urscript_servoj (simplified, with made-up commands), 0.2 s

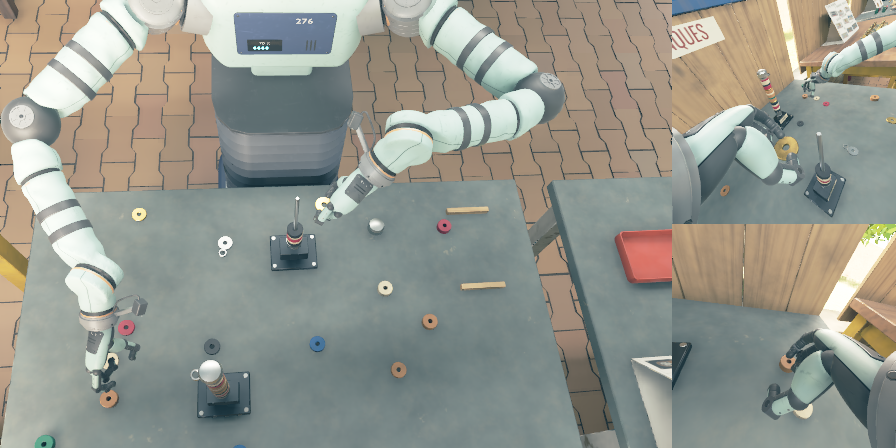R joints 64 60 -70 74 56 -41 106, 674 -323 50, 26 39 -88, 82 -57 -1, 28, tips 13 11 91, 13 67 92, 5 37 63. L joints 78 64 -53 121 101 -64 73, 453 47 265, -24 -40 -89, -87 50 0, 16, tips 15 -19 91, 14 -58 92, 5 -38 54. Torso joints 213. Base. Camera 899 -55 1142, -42 13 -90, 9 99 10
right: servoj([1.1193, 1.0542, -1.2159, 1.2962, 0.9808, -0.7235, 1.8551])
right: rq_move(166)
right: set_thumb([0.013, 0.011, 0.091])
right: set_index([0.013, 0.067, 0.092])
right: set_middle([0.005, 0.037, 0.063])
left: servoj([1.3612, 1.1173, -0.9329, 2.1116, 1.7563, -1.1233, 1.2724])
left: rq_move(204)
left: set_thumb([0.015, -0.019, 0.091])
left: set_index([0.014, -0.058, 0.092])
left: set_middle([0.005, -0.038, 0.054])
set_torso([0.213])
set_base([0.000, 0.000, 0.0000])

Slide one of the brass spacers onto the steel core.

right: servoj([1.1412, 1.0166, -1.2391, 1.1925, 0.9730, -0.7163, 1.8921])
right: set_index([0.013, 0.068, 0.092])
left: servoj([1.3959, 1.0631, -0.9560, 2.1195, 1.7068, -1.1378, 1.3551])
left: rq_move(251)
left: set_thumb([0.014, -0.022, 0.089])
left: set_index([0.015, -0.053, 0.090])
